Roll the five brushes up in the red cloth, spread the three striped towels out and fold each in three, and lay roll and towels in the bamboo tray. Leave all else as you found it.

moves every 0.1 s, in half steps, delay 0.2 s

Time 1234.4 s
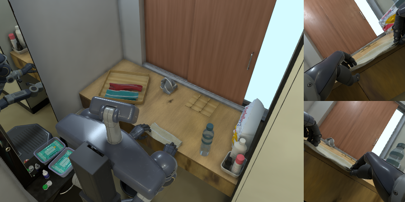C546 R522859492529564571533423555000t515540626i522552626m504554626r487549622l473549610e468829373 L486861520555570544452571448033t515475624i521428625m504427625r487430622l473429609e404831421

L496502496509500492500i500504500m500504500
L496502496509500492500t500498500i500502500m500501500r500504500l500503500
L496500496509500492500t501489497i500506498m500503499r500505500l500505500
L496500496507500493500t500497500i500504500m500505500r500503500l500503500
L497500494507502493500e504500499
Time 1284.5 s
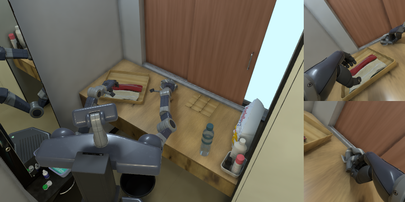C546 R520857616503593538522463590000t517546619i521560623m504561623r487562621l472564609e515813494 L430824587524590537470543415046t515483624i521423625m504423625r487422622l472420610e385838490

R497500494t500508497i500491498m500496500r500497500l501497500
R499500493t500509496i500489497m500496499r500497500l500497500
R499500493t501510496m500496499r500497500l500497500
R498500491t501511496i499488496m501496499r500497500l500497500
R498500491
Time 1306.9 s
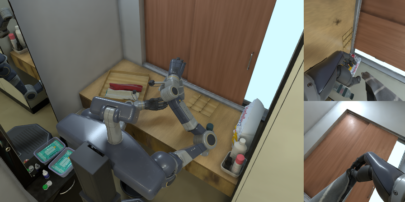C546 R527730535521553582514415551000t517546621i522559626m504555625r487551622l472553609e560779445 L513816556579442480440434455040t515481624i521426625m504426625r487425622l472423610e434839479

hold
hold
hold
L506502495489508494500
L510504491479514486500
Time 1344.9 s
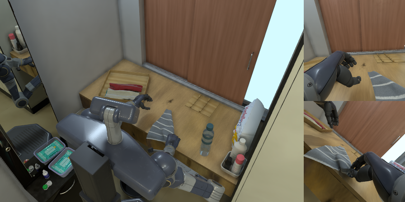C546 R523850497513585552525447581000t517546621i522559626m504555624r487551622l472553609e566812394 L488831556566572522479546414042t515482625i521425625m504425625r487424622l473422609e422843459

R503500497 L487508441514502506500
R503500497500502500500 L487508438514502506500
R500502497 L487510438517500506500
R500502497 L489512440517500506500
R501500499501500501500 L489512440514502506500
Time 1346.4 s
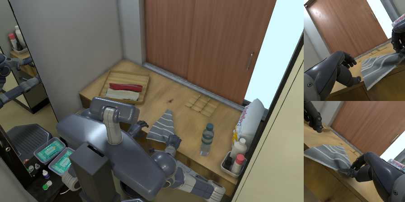C546 R525851496513584552527447580000t517546621i522559626m504555624r487551622l472553609e567811393 L482847514553567553465574442042t515482625i521425625m504425625r487424622l473422609e391825418

L504536486504500502500
L505536490
L505536493503500500500
L503532494504500502500
L503518497
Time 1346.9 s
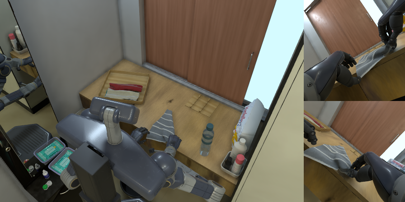C546 R525851496513585552527447580000t517546621i522559626m504555624r487551622l472553609e567811393 L483858510552565556464576446042t515482625i521425625m504425625r487424622l473422609e389825421

hold
L499500499
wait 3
L497500500
hold
hold
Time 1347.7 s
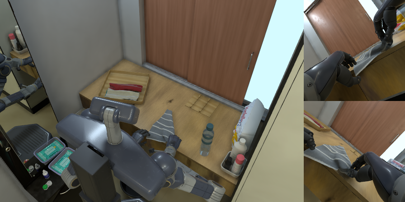C546 R525851496513585552527447580000t517546621i522559626m504555624r487551622l472553609e567811393 L484861510551565557463576447042t515482625i521425625m504425625r487424622l473422609e389826422

hold
L500506503504500496500t500502500i500498500m500498500r500498500l500498500
L503512506512500492500t500503500i500497500m500497500r500497500l500497500e491514532
L505512509512500492500
L507510507509500495500
L508506509504500496500
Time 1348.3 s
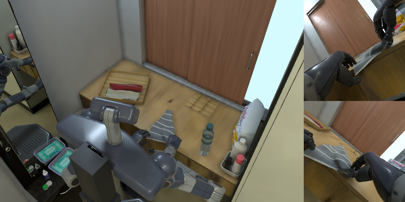C546 R525851496513585552527447580000t517546621i522559626m504555624r487551622l472553609e567811393 L484863511554560560466580451046t515483625i521423625m504423625r487422622l473420609e388828427

L508502512
L509500513
L509500513
L509500513
L508498512t500497500i500503500m500503500r500503500l500503500
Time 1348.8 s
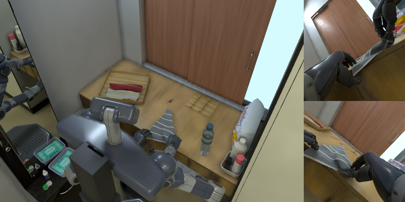C546 R525851496513584552527447580000t517546621i522559626m504555624r487551622l472553609e567811393 L487864514555557561468582453047t515484625i521422625m504422625r487422622l473420609e391831430

L504496507t501492499m500502500
L503496503t500496500i500503500m500503500r500503500
L501494501t500496500i500502500m500501500r500504500l500503500
L500494500499500501500t500490498i500506499m500504499r500505500l500505500
L500494500t500497500i500505500m500505500
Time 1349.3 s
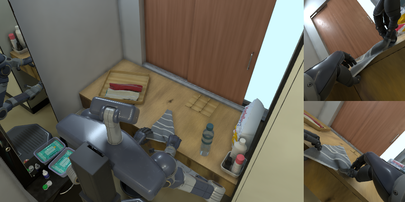C546 R525851496513585552527447580000t517546621i522559626m504555624r487551622l472553609e567811393 L489863517555557561468582453039t515479624i521425625m504424625r487424622l473422609e392832431

L500496500t500497500i500505500r500505500l500504500
L499496499t500500501i500503500m500504500l500504500
Lt500498500i500505500m500505500r500506500l500505500
L497496497t500497500m500505500l500505500
L497494497t500496500i500504500m500504500r500505500l500505500
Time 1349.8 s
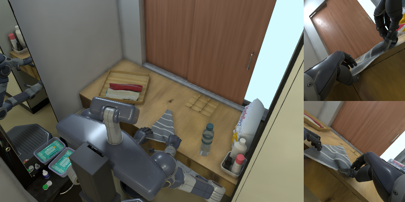C546 R525851496513585552527447580000t517546621i522559626m504555624r487551622l472553609e567811393 L489862517555558561467582452028t515474624i521432625m504431625r487432622l473429609e392832431

L497494497499500501500i500504500m500505500l500504500
L497494497t500497500i500504500m500505500r500506500l500505500
L497496497t500497500i500504500r500506500l500505500
L497498497t500496500i500505500m500505500r500506500l500505500
L497496497499500501500t500496500i500505500m500505500r500506500l500505500
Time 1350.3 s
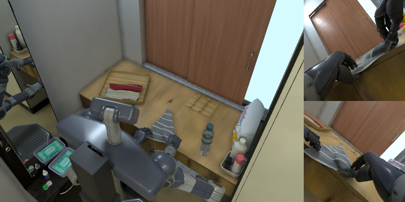C546 R525851496513585552527447580000t517546621i522559626m504555624r487551622l472553609e567811393 L489861517554558561467581452017t515470624i521438625m504438625r487438622l473436609e392831430

L496496496497500503500t500496500i500505500m500505500r500506500l500505500
L497496497497500503500t500496500i500505500m500505500r500506500l500505500
L497496497497500503500t500496500i500505500m500505500r500506500l500505500
Lt500496500i500505500m500505500r500505499l500505500
Lt500496500i500506499m500505500l500506500
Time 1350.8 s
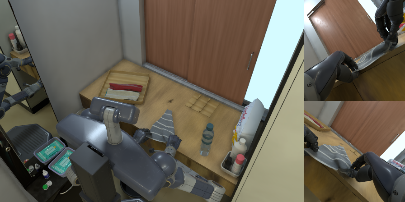C546 R525851496513584552527447580000t517546621i522559626m504555624r487551622l472553609e567811393 L488860516553561559465579450003t515464624i521446626m504445625r487449622l473444609e392830428

Lt500495500i500506499m500506500
Lt500493500m500506499r500501500
Lm500502498
Lt501485495i499508497m501506497
Lt502476490i498513495m501509496
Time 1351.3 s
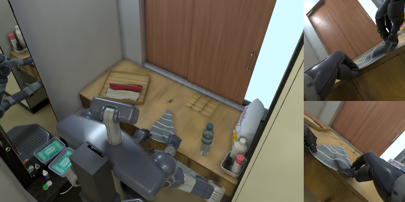C546 R525851496513584552527447580000t517546621i522559626m504555624r487551622l472553609e567811393 L488860516553561559465579450000t515463626i521449626m504449627r487453621l473451610e392830427

Lt503469486i498517493m501512495
hold
hold
hold
R499488501506504500500 L498484510494504503500
R498478504510508499500 L498462521490508507500
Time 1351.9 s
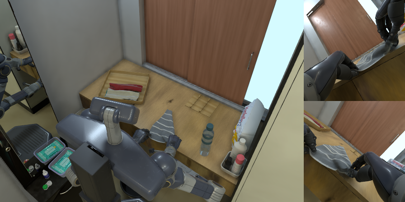C546 R525851496513584552527447580000t517546621i522559626m504555624r487551622l472553609e567811393 L488860516553561559465579450000t514462626i519450625m503450627r487453621l473451609e392830427

R498474507511508498500 L499450525490510507500
R498474507511508498500 L497448524491510508500
R497474506513510499500 L497448524493508507500
R497472506513510499500 L499448525491508505500
R501470507513508499500 L500448524490510507500
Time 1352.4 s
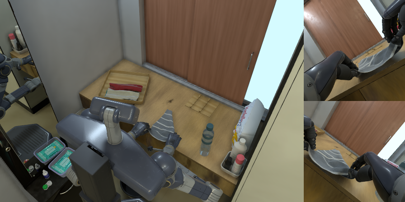C546 R525845498518579559533438572000t517546621i522559626m504555624r487551622l472553609e563816393 L488848522553569549456572446000t514462626i519450625m503450626r487453621l473451609e394832429

R504466510511508498500 L502446523491508508500
R506460513 L505446523494504505500
R510452518e508490517 L510444523
R513444520499500501500e514482522 L514442522
R516440521e514482525 L516442523499500501500
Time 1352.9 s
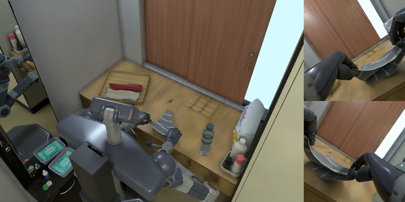C546 R527834502522574563536433565000t517546621i522559626m504555624r487551622l472553609e562818396 L490833529552575541449566444000t514462626i519450625m503451626r487453621l473451609e404838436

R516440521e514482525 L516440523
R514440522500500500500e514478528 L516440521
R517440522499500501500e516474529 L516440521499500501500
R517442522e517470531 L517440522
R519442524 L519442524
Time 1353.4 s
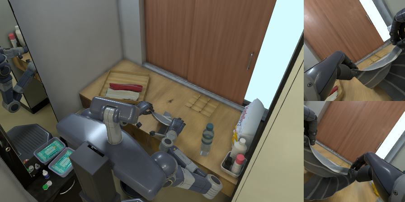C546 R531819508522575562537434566000t517546621i522559626m504555624r487551622l472553609e565813402 L494819535551576540448565444000t514462626i519450625m503451626r487453621l473451609e414842448

R520442525500500500500 L520444525
R521446529 L521446529
R524448532e516462529 L524448532
R525450534501500499500e516460526 L527450535
R528450537503500497500e510466523 L528450537501500499500
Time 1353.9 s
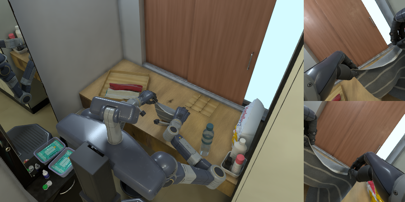C546 R538803516521576562537435567000t517546621i522559626m504555624r487551622l472553609e570802411 L501802543551576540448564443000t514462625i519450625m503451626r487453621l473451609e432841471

R528452537e507466523 L526452538
R528452537503500500500e509464522 L526452538504500499500
R528450537e506462524 L526452538
R528452537504500499500e503468521 L528452537501500499500
R528456537e502470520 L528456537
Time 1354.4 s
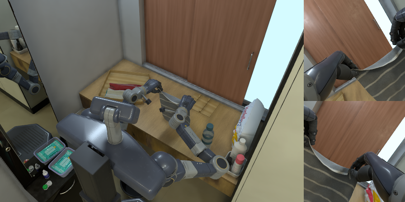C546 R546791526521575563537434566000t517546621i522559626m504555624r487551622l472553609e572794417 L508791553551575541448565444000t514462625i519450625m503451626r487453621l473451609e442835484

R528462534 L527462535503500497500
R525470534503500497500 L525472534
R525480534 L524480535503500497500
R524488532 L522488534503500497500
R523492531504500499500e496490514 L524492532
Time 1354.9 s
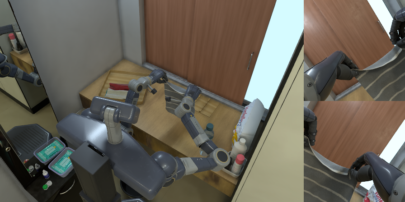C546 R554781538522573564536432564000t517546621i522559626m504555624r487551622l472553609e573785423 L517781565552574542449567445000t514462625i519450625m503451626r487453621l473451609e451825497

R524494530 L523494531503498497500
R525494531503500497500 L523494531
R524494532503500497500 L523496531503500497500
R524494532504502499500 L524494532
R523494531 L524494532503500497500
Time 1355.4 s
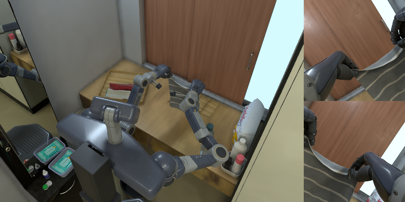C546 R561779547523571566535430563000t517546621i522559626m504555624r487551622l472553609e571783427 L524779575554573543450568447000t514462625i519450625m503451626r487453621l473451609e454820500

R521494529503500497500 L521494529
R512496516 L512496516
L503498503501500499500
L497496497
hold
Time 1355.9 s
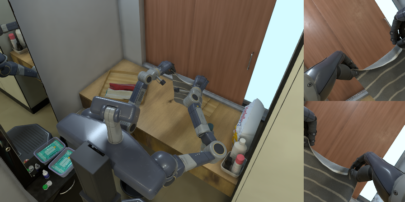C546 R566779554524570567534429562000t517546621i522559626m504555624r487551622l472553609e570783430 L529779581555571544451570448000t514462625i519450625m503451626r487453621l473451609e456817503

hold
hold
hold
R499498499
hold
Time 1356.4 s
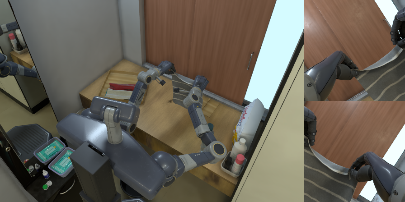C546 R566778553524570567534429561000t517546621i522559626m504555624r487551622l472553609e570783430 L528778581555571544451570448000t514462625i519450625m503451626r487453621l473451609e456817503

hold
hold
hold
hold
hold
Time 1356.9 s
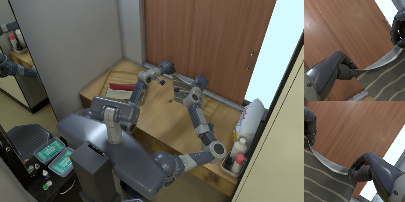C546 R566778553524570567534429561000t517546621i522559626m504555624r487551622l472553609e570783430 L528778581555571544451570448000t514462625i519450625m503451626r487453621l473451609e456817503

hold
hold
hold
hold
hold
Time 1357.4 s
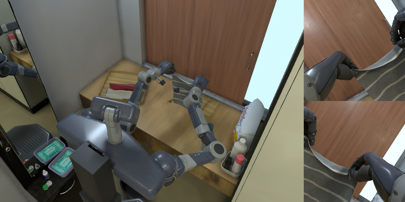C546 R566778553524570567534429561000t517546621i522559626m504555624r487551622l472553609e570783430 L528778581555571544451570448000t514462625i519450625m503451626r487453621l473451609e456817503

hold
hold
hold
hold
hold
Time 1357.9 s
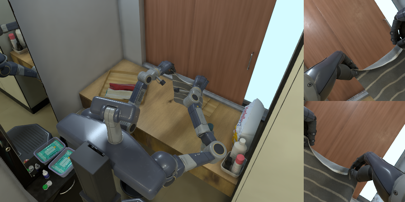C546 R566778553524570567534429561000t517546621i522559626m504555624r487551622l472553609e570783430 L528778581555571544451570448000t514462626i519450625m503451626r487453621l473451609e456817503

hold
hold
hold
hold
hold
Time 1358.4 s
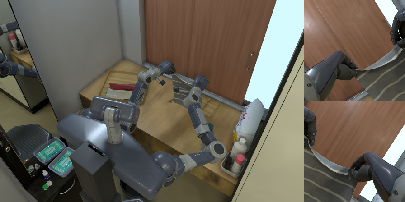C546 R566778553524570567534429561000t517546621i522559626m504555624r487551622l472553609e570783430 L528778581555571544451570448000t514462626i519450625m503451626r487453621l473451609e456817503

hold
hold
hold
hold
hold
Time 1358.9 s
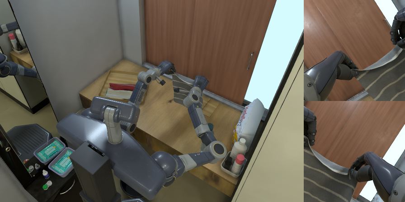C546 R566778553524570567534429561000t517546621i522559626m504555624r487551622l472553609e570783430 L528778581555571544451570448000t514462626i519450625m503451626r487453621l473451609e456817503

hold
hold
hold
hold
hold
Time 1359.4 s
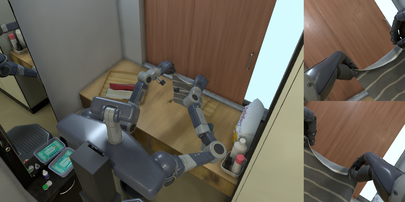C546 R566778553524570567534429561000t517546621i522559626m504555624r487551622l472553609e570783430 L528778581555571544451570448000t514462626i519450625m503451626r487453621l473451609e456817503

hold
hold
hold
hold
hold
hold
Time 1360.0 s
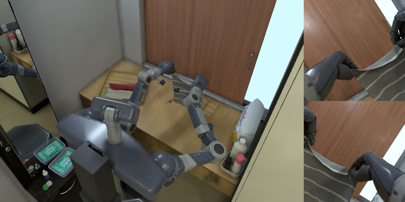C546 R566778553524570567534429561000t517546621i522559626m504555624r487551622l472553609e570783430 L528778581555571544451570448000t514462626i519450625m503451626r487453621l473451609e456817503

Re494512505
Re482540510
Re472558517
Re468558518
Re464554519
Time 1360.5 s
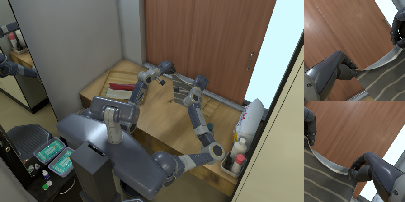C546 R566778553524570567534429561000t517546621i522559626m504555624r487551622l472553609e567790432 L528778581555571544451570448000t514462626i519450625m503451626r487453621l473451609e456817503

R499498499500500500500e459550521
Re456546523
Re455544522
Re458536519
hold
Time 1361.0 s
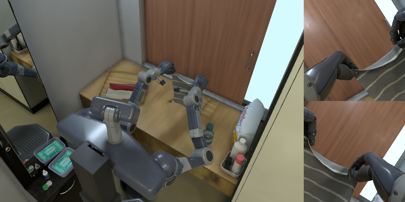C546 R566778553524570567534429562000t517546621i522559626m504555624r487551622l472553609e556804437 L528778581555571544451570448000t514462626i519450625m503451626r487453621l473451609e456817503

hold
hold
hold
R497498497
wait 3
Re519482494
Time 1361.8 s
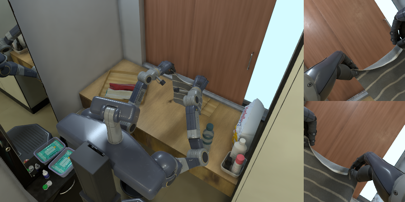C546 R566778553524570567534429562000t517546621i522559626m504555624r487551622l472553609e553806438 L528778581555571544451570448000t514462626i519450625m503451626r487453621l473451609e456817503

Re535470488
Re535466488
Re529468487
R497512494 L496510496
R492532491e501516486 L490528492
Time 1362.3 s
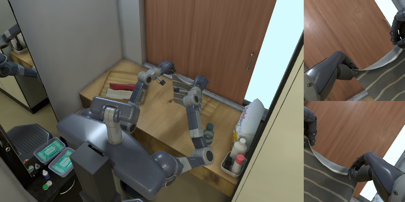C546 R566778553524570567534429562000t517546621i522559626m504555624r487551622l472553609e560800435 L529778581555571544451570448000t514462626i519450625m503451626r487453621l473451609e456817503

R492544491e497526484 L489536491
R493544490 L490536492
R491544487 L489536491
R489542485 L486538488
R485542481 L483538481
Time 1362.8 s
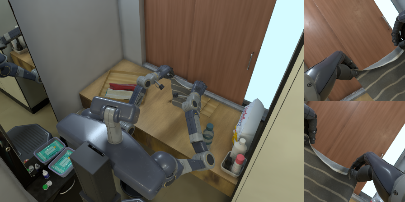C546 R564788551524570567534429562000t517546621i522559626m504555624r487551622l472553609e559805432 L527787579555571544451570448000t514462626i519450625m503451626r487453621l473451609e453822500

R481542476 L480538475
R480542472 L479542471
R477542469 L478542466
R476540468e483534469 L476542465
R476538470e483530469 L475542466
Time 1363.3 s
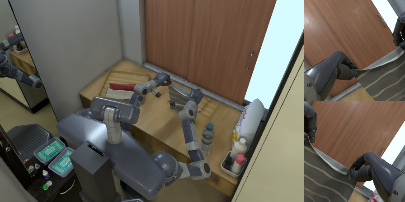C546 R560802545524570567534429561000t517546621i522559626m504555624r487551622l472553609e554818424 L521799573555571545452570448000t514462626i519450625m503451626r487453621l473451609e445832489

R477538469e479532471 L476540468
R476538470e475534469 L476538468
R477536469e472532469 L476536468501500499500
R479534471501500499500e470532467 L476536468
R479536471e468532467 L477536469
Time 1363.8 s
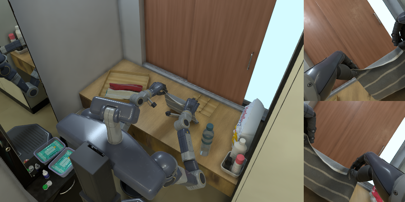C546 R553812537524570567534429561000t517546621i522559626m504555624r487551622l472553609e547827415 L514810564555570545452571448000t514462626i519450625m503451626r487453621l473451609e436839478

R479536471e466530466 L477534469
R476534470e463526466 L476534468
R477534469501500499500e461526465 L476534468501500499500
R477534469 L477536469
R476534470 L477536469
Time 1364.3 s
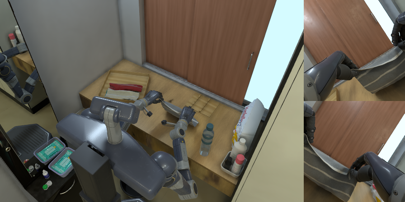C546 R547822529525569568533428561000t517546621i522559626m504555624r487551622l472553609e537835405 L508820555555570546452571449000t514462626i519450625m503451626r487453621l473451609e427842465

R479534471 L477534469
R479534471 L476534470501500499500
R477532469503500500500 L476534470
R477534469 L476534468
R477536469 L476534468
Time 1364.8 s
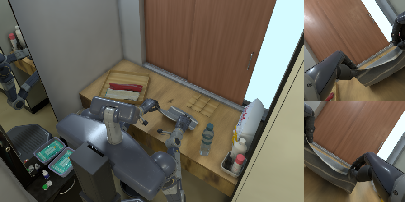C546 R542831522525568569533427560000t517546621i522559626m504555624r487551622l472553609e525840397 L502829548556569546453572449000t514462626i519450625m503451626r487453621l473451609e420843456

R476534470 L476536468501502499500
R475532469501500499500 L475536466
R475534466 L473536465
R475536463 L475536463
R475536463501500499500 L475538463501500499500
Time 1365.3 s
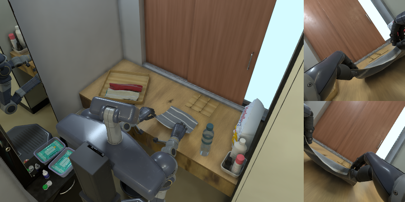C546 R535842512526567570533426559000t517546621i522559626m504555624r487551622l472553609e492842388 L495840538557568546453573450000t514462625i519450625m503451626r487453621l473451609e409840441

R478534466 L476536465
R479530471 L477530469501500499500e445480490
R479526473 L477528472e457482488
R480526472 L477528472e483484469
R481524474 L480524472e508486455
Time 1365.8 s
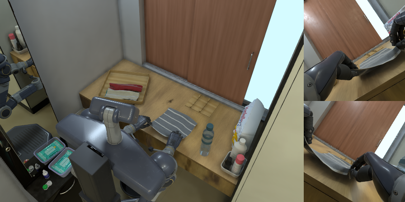C546 R528851504526566570532426558000t517546621i522559626m504555624r487551622l472553609e478836381 L488849529557567547454574451000t514462625i519450625m503451626r487453621l473451609e395835436

R483518475 L483520475500500500500e516486456
R484514477 L484518477
R487512480 L487516480
R488512484 L488514481
R488510484e492492488 L488512484
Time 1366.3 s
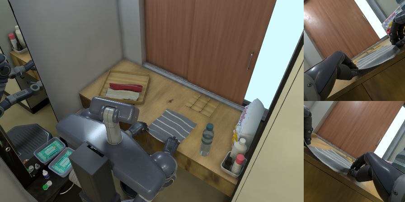C546 R524856497526566570532426559000t517546621i522559626m504555624r487551622l472553609e470832377 L483855523557567547454574451000t514462625i519450625m503451626r487453621l473451609e398831425

R491506487e496496487 L491508487
hold
hold
hold
hold
